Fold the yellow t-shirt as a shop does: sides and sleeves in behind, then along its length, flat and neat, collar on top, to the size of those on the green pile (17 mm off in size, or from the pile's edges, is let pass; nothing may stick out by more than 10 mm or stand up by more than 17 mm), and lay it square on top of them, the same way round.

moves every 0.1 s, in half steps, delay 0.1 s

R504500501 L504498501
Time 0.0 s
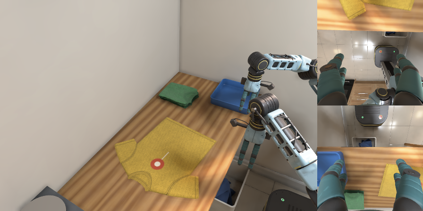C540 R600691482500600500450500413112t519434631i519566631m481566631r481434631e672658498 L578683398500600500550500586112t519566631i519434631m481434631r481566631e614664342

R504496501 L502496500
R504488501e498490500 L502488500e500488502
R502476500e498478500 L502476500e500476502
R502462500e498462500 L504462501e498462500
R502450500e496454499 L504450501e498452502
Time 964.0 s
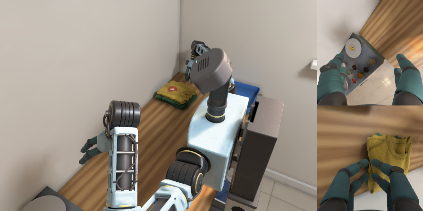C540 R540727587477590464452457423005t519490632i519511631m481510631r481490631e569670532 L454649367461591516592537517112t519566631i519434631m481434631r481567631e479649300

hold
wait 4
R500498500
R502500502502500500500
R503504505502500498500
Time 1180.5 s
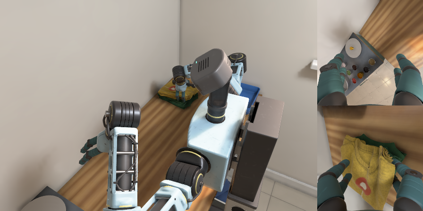C540 R528728556517588544468547418090t519447631i519554631m481553631r481447631e593664526 L454649366461591516592537517112t519566631i519434631m481434631r481567631e479649300

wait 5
R500498498
R499498496
R497498493
R497498491
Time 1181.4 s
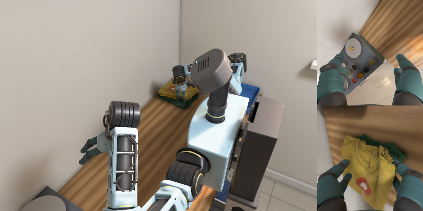C540 R528728556517588544468547418090t519447631i519554631m481553631r481447631e593664526 L454649366461591516592537517112t519566631i519434631m481434631r481567631e479649300

R497498491
R497498491
R496496491
R496496491
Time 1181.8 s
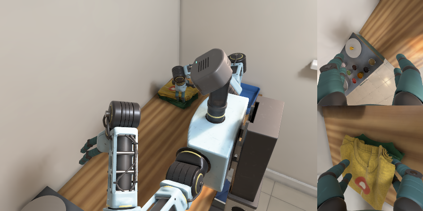C540 R527728555517588544468547418090t519447631i519554631m481553631r481447631e593664526 L454649366461591516592537517112t519566631i519434631m481434631r481567631e479649300

R496498491
R496498491
R496498491
R496498489
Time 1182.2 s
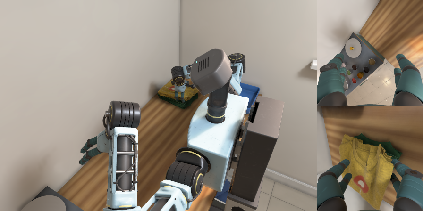C540 R526728554517588544468547418090t519447631i519554631m481553631r481447631e592665527 L454649366461591516592537517112t519566631i519434631m481434631r481567631e479649300

R496498489
R496498489
R496498491
R496498491
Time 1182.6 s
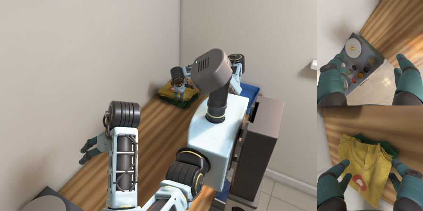C540 R525727552517588544468547418090t519447631i519554631m481553631r481447631e591666527 L454649366461591516592537517112t519566631i519434631m481434631r481567631e479649300

R496498491
R496498489
R496498489
R497498491
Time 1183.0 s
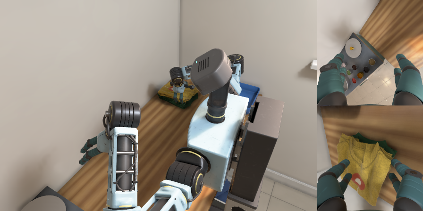C540 R524727551517588544468547418090t519447631i519554631m481553631r481447631e590666527 L454649366461591516592537517112t519566631i519434631m481434631r481567631e479649300

R497498491
R497498491
R497498491
R497498493
